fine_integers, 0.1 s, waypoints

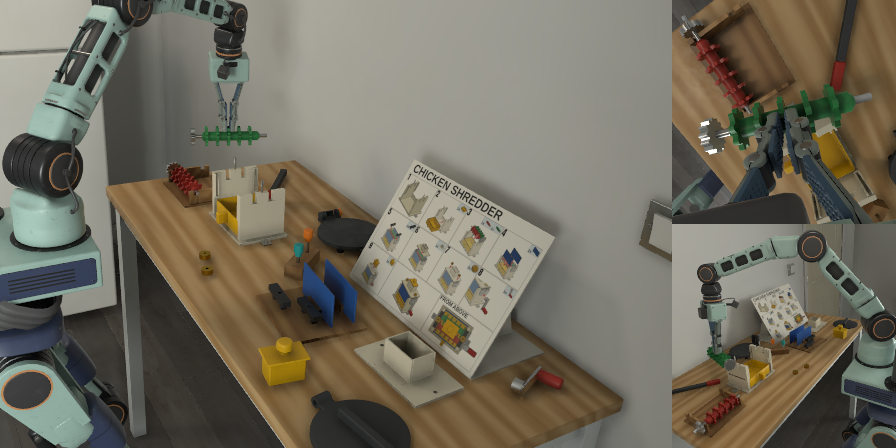R 539 322 225, 3 9 -100, 96 -29 1, 5. Base. Camera -181 -1383 827, 48 77 -43, 86 -50 7
53909,32228,22456,-24752,-18394,-1280,527,0,0,0

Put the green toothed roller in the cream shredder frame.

54046,27907,22699,-19161,-24225,-709,3,16,40,0
